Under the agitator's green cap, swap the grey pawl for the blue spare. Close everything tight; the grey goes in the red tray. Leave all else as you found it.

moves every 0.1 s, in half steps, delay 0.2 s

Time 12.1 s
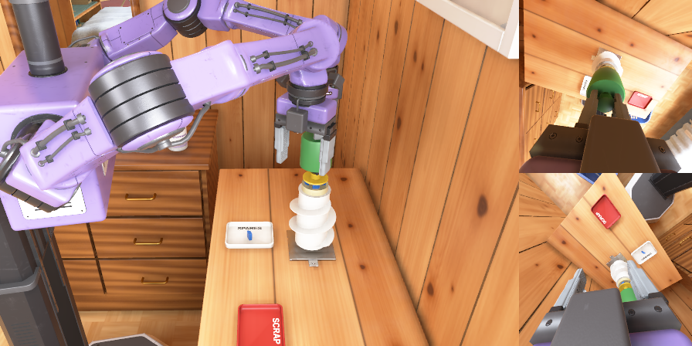C531 R520606431499600500423500563073e470546368 L531611481500600500519500402029e456551522

R527544606500644498500 L395526611e423460633
R527544604502644498497 L397556607e426480627
R529544604502644498500 L406588594e439502611
R529546604502644498496 L417612585e452518594
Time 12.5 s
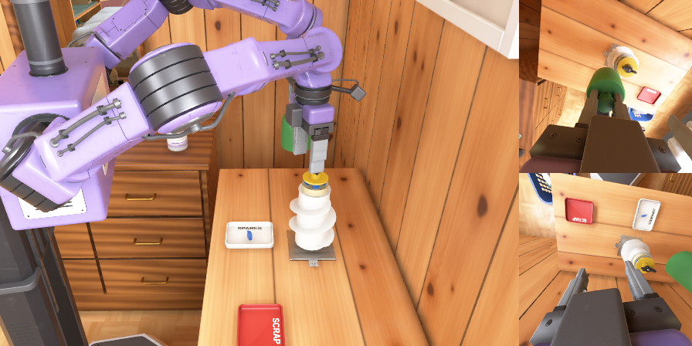C531 R524613447500600499486501599066e477548382 L518610497501600500519499402029e444543542

R529546604500644500500 L426628574e465532581
R529546602500646500496 L434636570e474540570
R528544600500646498500 L435638566e479544564
R526546594502638498500 L437638563e483548558
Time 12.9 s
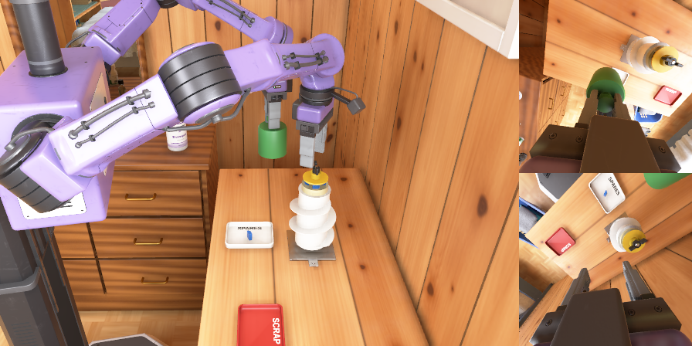C531 R529620463499600499559501581058e481553399 L505626510500600500519500402029e438547556

R520548575502606498500 L437640562e484552553
R514548551502570498500 L439640561e488554547
R508536527 L448640553e501558536
L459638540e514560523
